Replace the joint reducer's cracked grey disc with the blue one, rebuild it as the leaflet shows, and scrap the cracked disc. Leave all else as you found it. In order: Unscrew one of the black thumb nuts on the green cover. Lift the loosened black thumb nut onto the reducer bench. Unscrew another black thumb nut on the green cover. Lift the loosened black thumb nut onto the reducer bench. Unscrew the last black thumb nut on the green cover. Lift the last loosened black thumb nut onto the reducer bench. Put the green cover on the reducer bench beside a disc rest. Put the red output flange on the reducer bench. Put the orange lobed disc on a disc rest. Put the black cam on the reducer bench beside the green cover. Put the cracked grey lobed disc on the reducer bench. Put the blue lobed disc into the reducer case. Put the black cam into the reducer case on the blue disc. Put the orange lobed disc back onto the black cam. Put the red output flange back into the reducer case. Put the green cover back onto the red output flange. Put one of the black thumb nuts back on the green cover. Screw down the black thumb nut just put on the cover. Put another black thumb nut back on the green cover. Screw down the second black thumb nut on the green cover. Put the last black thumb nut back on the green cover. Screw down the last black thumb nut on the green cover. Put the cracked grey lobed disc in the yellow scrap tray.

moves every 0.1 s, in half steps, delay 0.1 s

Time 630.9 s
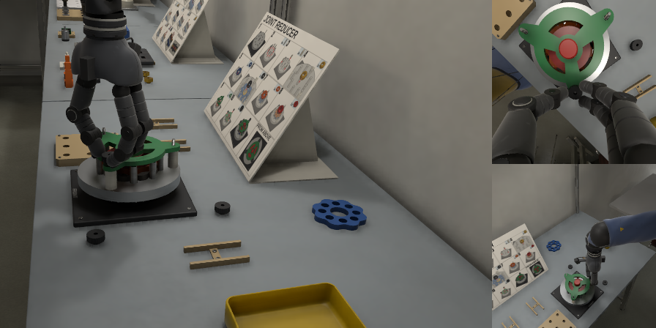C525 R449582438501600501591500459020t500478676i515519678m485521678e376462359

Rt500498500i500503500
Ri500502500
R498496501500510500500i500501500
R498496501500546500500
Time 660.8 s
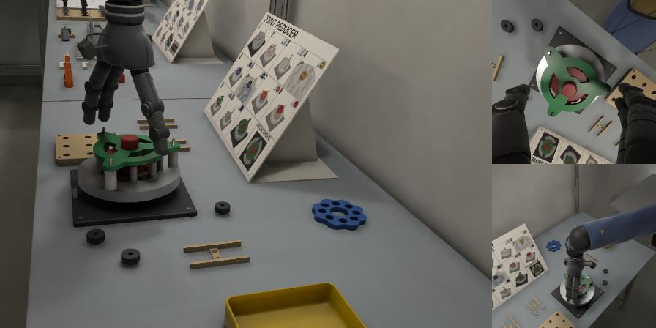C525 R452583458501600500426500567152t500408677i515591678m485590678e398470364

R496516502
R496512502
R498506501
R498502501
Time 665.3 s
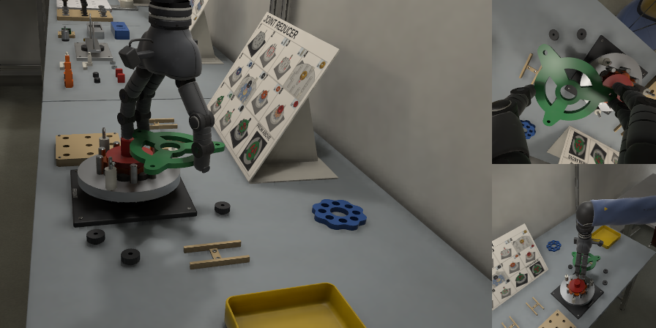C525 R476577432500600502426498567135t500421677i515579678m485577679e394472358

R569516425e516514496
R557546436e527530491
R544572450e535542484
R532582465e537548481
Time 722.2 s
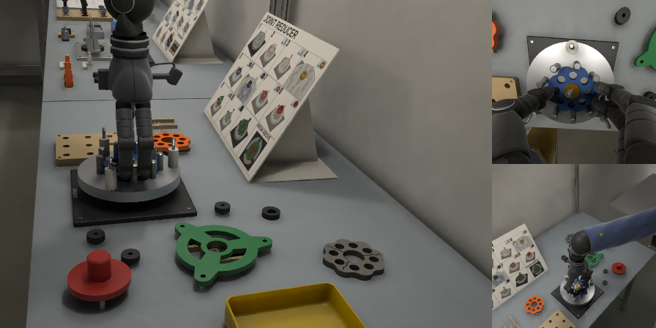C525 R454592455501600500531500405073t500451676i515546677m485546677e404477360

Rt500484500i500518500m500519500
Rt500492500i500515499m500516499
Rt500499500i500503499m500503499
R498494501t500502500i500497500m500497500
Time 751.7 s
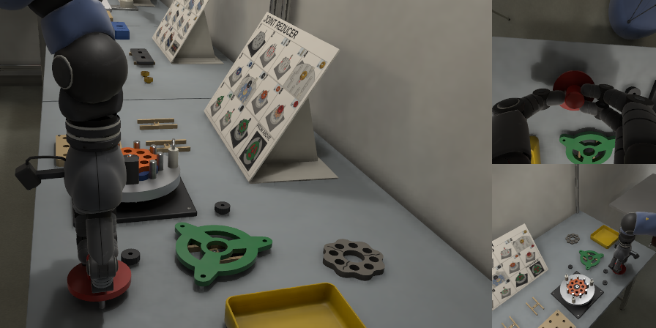C525 R458602387501600501469500595023t500474659i515519660m485518660e365483335

Rt500507497i500498498m500499498
Rt500508497i500496498m500498498
Rt500505498i500497499m500498499
Rt500505499i500495499m500496499
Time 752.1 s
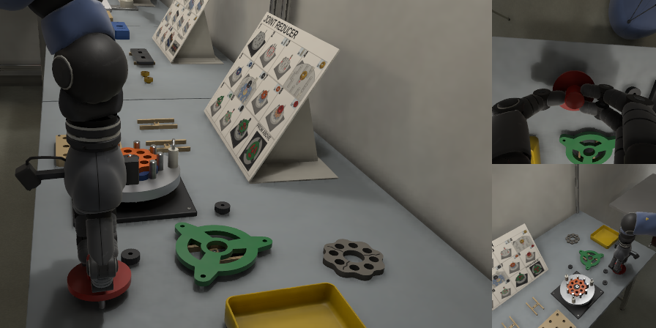C525 R458602387501600501469499595021t500476658i515520660m485519659e365483335

hold
Rt500506498i500495498
R496494502
R496488502m500495498
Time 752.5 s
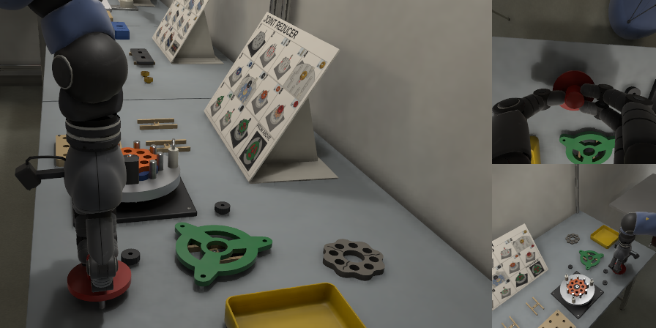C525 R458602387501600501469499595021t500476659i515519660m485519660e365483335

R498478501
R498464501t500506497i500494497
R498464501
R498478501t500507497i500493497m500494497
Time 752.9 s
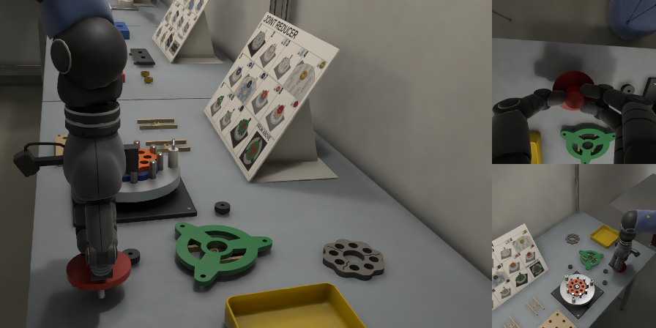C525 R458597387501600501469500595020t500477658i515520660m485519660e363481336

hold
hold
hold
hold
R495486512
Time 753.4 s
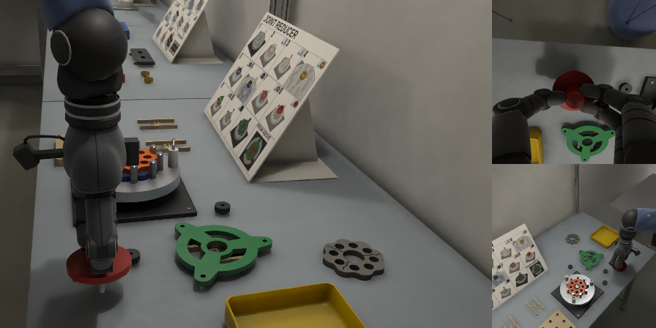C525 R458596387501600501469500595020t500477658i515519660m485519660e363481336

R496476527
R495460547501500502500
R494446566
R493438578
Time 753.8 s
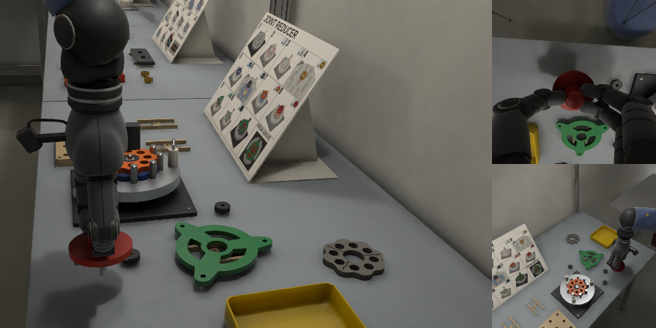C525 R457590394500600501469499595020t500477658i515519660m485519660e365477339

R492434585503500501500e520472530
R493436590
R493440594
R492456601504500503500
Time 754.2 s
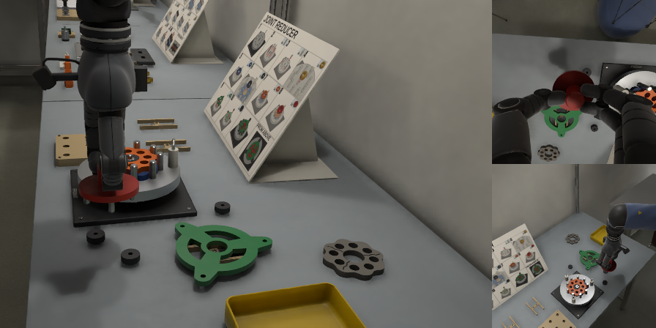C525 R456576413500600501469499595020t500477658i515519660m485519660e370470347

R492474606
R493488607
R491496608504500503500
R491504599e554494535
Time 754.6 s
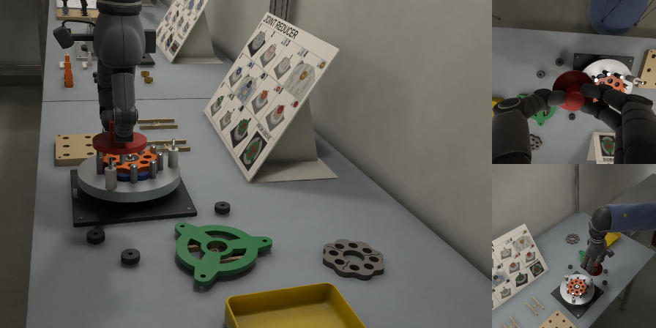C525 R455572437499600502469498595020t500477658i515519660m485519660e382466357

R492510588504500500500e548498531
R494516566
R495524546504500500500
R497522524
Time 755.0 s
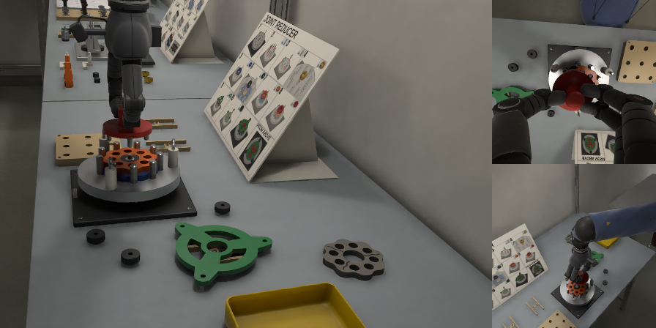C525 R454575454498600503469497595020t500477658i515519660m485519660e391465364

R497516511
R496508502
R497502499
R498498501
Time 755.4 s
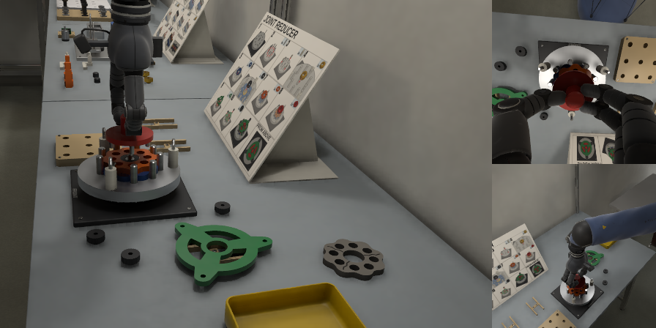C525 R454579456498600504469495595020t500477658i515519660m485519660e393467363

hold
hold
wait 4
R496500500501500502500
R496506500
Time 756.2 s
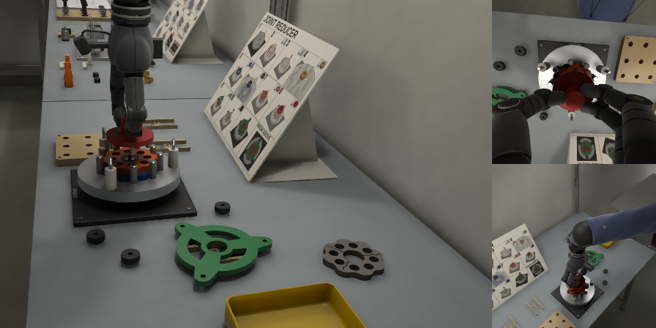C525 R454580456498600505469495595020t500477658i515519660m485519660e393467363

R496510500
R496512502
R496510502
R498510501
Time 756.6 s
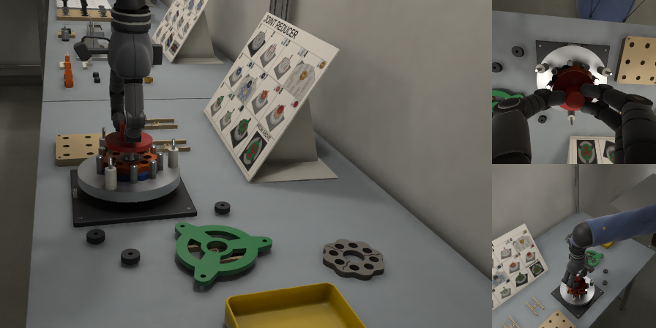C525 R453583456497600505469494595020t500477658i515519660m485519660e395469363

R498508501t500506498i500493496m500493496
R497508499
R497508499
R497508499
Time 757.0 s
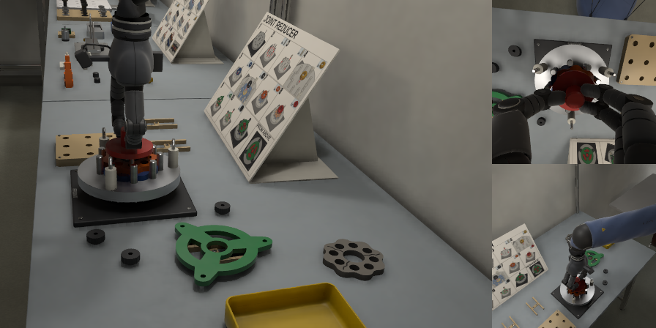C525 R454586456497600505469494595020t500477659i515519660m485519660e396470362

R497506499
R497506499
R498506501
R496506502
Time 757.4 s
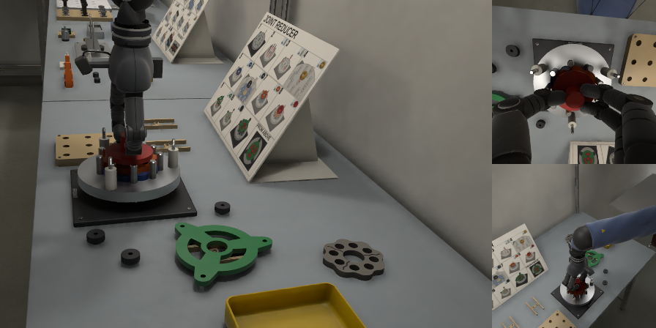C525 R454588456497600505469494595020t500477659i515519660m485519660e398471362

hold
hold
hold
R498498501t500504498i500495497m500495497
Rt500501499i500498499m500498499
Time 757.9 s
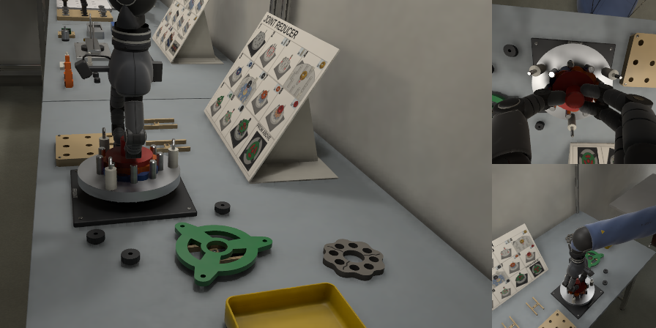C525 R454589456497600505469494595020t500477658i515519660m485519660e398471362

Rt500499500i500501500m500501500
Rt500498500i500502500m500503500
Rt500497500i500504500m500504500
Rt500496500i500505500m500505500
Rt500493500i500509500m500508500
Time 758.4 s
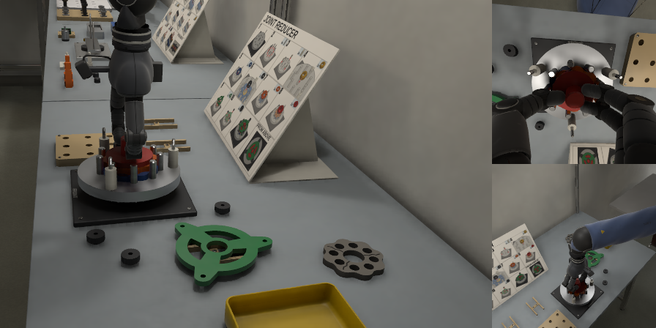C525 R454589456497600505469494595026t500474658i515522660m485522660e398471362

Rt500495500m500507500
Rt500497500i500505500
hold
hold
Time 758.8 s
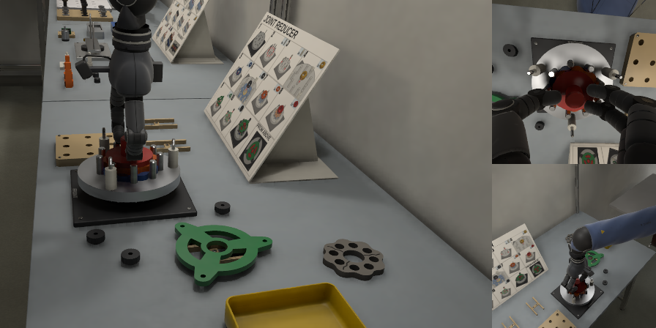C525 R454589456497600505469494595039t500468658i515530660m485529660e398471362

hold
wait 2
R497482499
R497466499
R503448494500498500500
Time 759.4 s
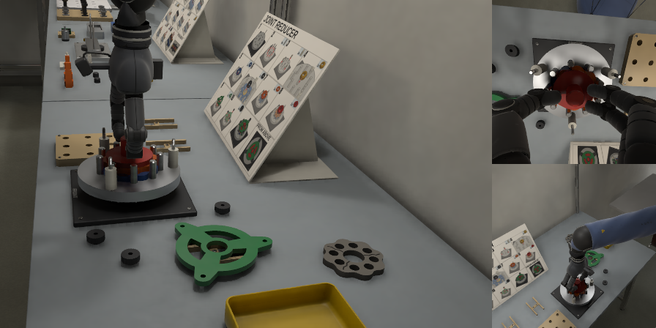C525 R454586456497600505469494595039t500468658i515530660m485529660e396470362

R516438483500494500500
R540452456499488498500
R559478435499482498500e485490501
R569492425497478499500
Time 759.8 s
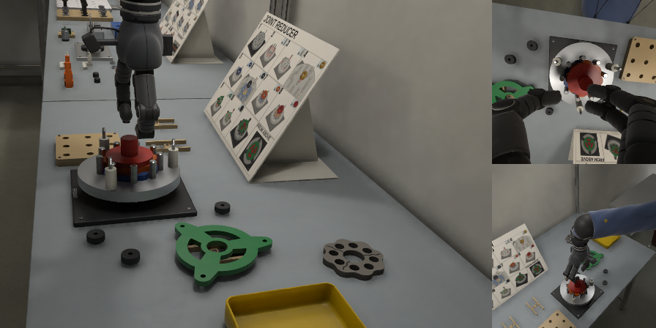C525 R462577447497600505461494592039t500468658i515530660m485530660e390467362

R570496423496478497500
R570502423496476497500
R568510422495474496500
R564530428495476496500
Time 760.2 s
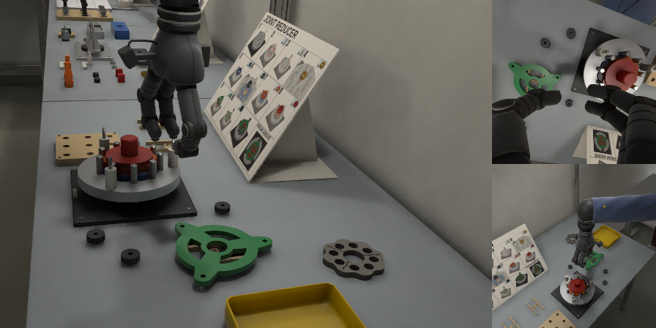C525 R478578430497600503445496583039t500468658i515530660m485530660e391466363

R559546435497476495500
R548554446497476495500
R538554456497478495500
R527548466497480495500
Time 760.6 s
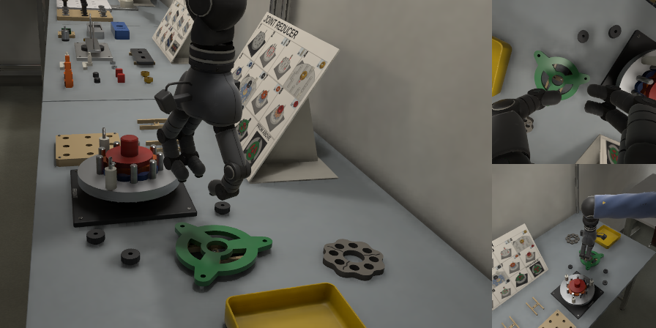C525 R490589417499600502431498572039t500468658i515530660m485530660e397470362

R521540475498484496500e522514502
R510528488498490496500e517510502
R502516495
R497508499499500498500
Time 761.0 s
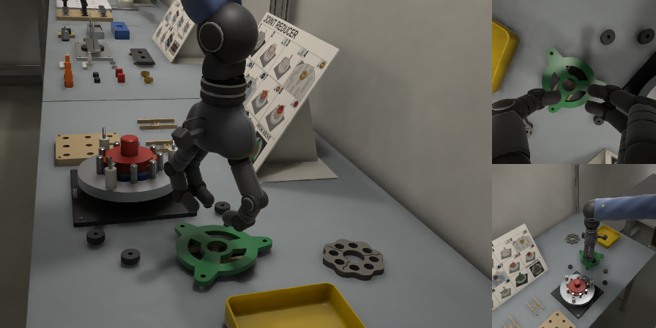C525 R493596414500600501425500566039t500468658i515530660m485530660e399472362

R496504500
hold
R498498501
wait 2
Rt500500501
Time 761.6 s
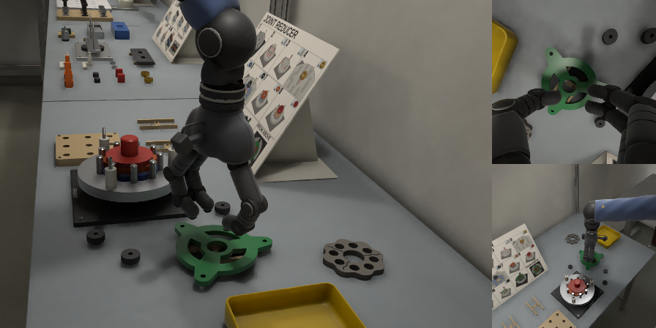C525 R493597414501600501425500566039t500468658i515530660m485530660e400472362

Rt500494507i500507506m500507507
Rt500477517i500525516m500526517
Rt500454519i500547519m500547519
Rt500454512i500551511m500551510
Rt500464502i500535502
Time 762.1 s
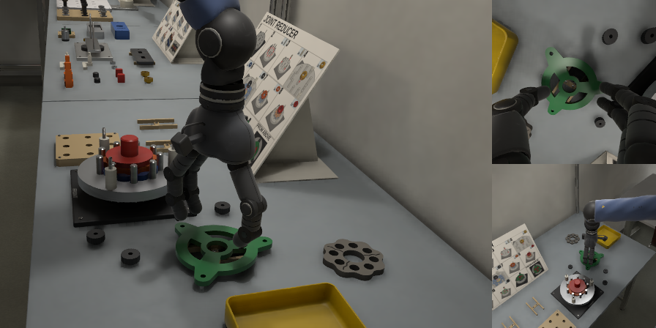C525 R493597414501600501425500566125t500427679i515574680m485574680e400472362

Rt500481497i500516498m500516498
Rm500506499
hold
hold
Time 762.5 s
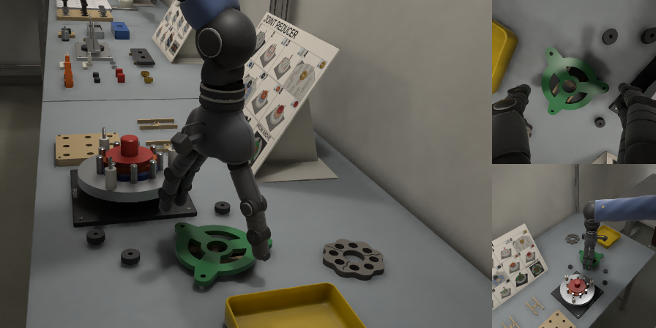C525 R493597414501600501425500566152t500408677i515590678m485591678e400472362

R498502501
R497510499
R497516499
R498518501
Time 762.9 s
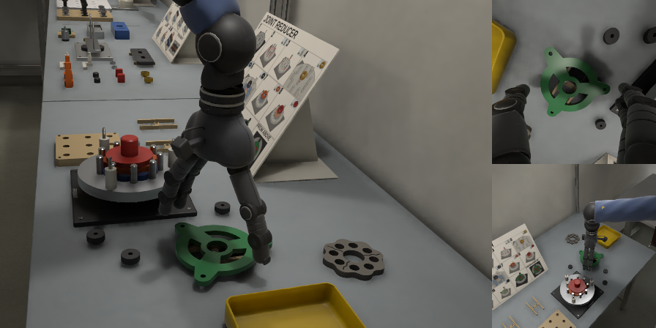C525 R493600413500600501425500566152t500408676i515590678m485591678e401474361

R498518501
R498518501
R498516501
R497512499
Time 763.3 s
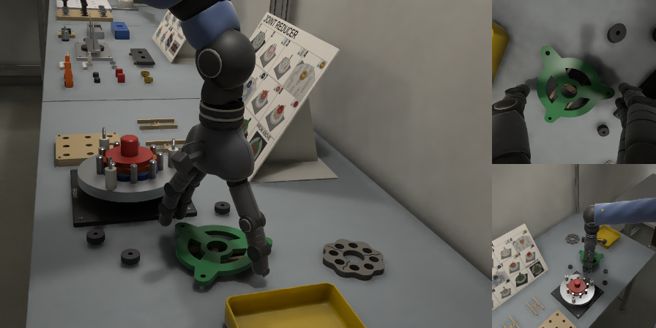C525 R493604414500600500425500566152t500408676i515590678m485591678e403476361

R496506500
R496500502
R498498501
hold
hold
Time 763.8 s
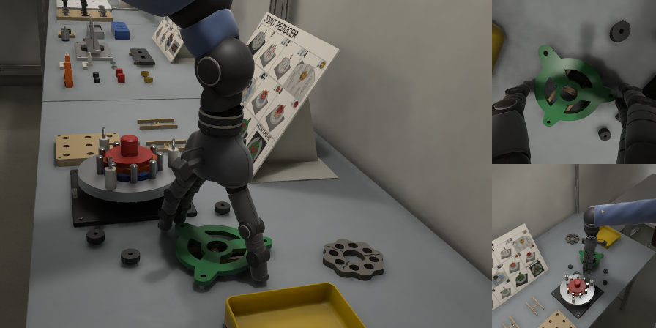C525 R493606413501600501425500566152t500408676i515590678m485591678e403477360

hold
Rt500506500i500495500m500495500
hold
Rt500505500m500495500
Rt500504500i500496500m500496500
Rt500504500i500496500m500496500
Rm500496500
Rt500503500i500497500m500496500
Rt500503500i500497500m500496500
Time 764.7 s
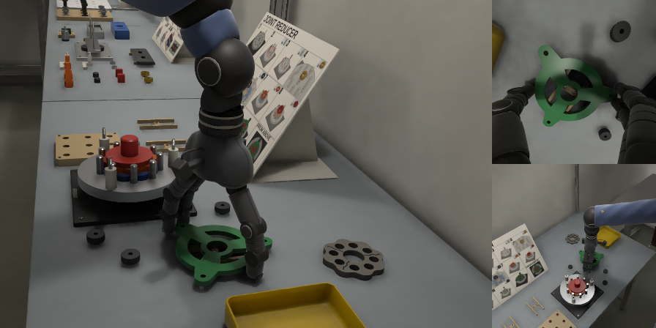C525 R493606414501600501425500566138t500419677i515580679m485580678e403477360

Rt500503500i500497500m500496500
Rt500498500i500500499m500501500
Rt500503502i500498501m500498501
Rt500508503i500495502m500494502
Rt500513503i500491502m500490502
Ri500491502
R496494502t500512502m500491502
R496488502i500491501m500491501
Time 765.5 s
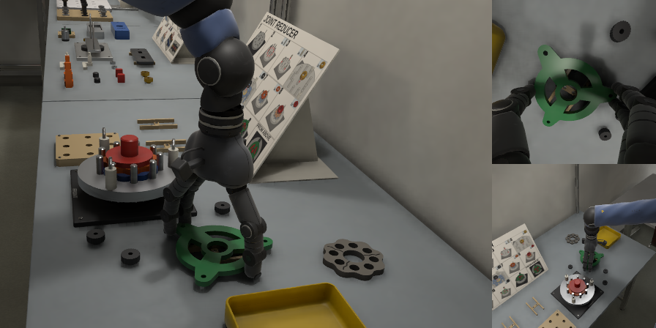C525 R493606413501600500425500566135t500421678i515578679m485578679e403477360

R498476501
R498462501
R497464499
R497480499
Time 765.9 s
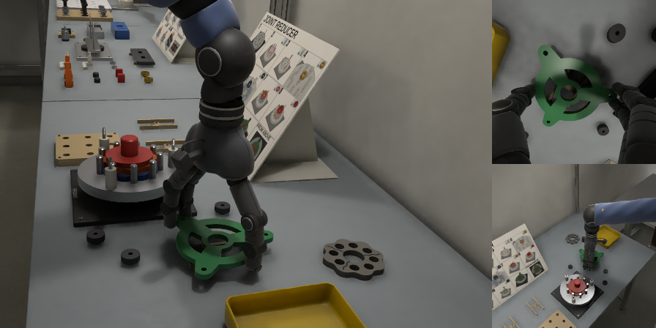C525 R493601414501600501425500566135t500421678i515578678m485578678e401474361

hold
R498496501
hold
R495488503
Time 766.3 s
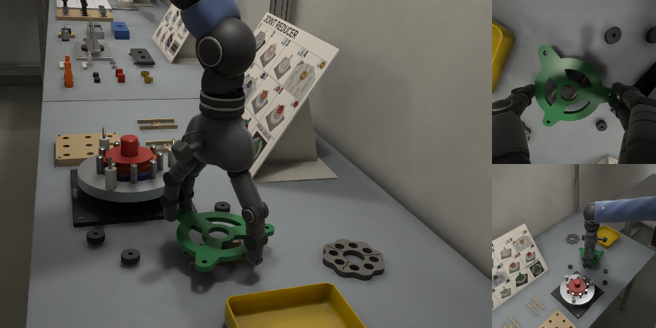C525 R493600414500600501425500566135t500421678i515578678m485578678e401474361

R492476506
R486456512
R481434519
R474420527
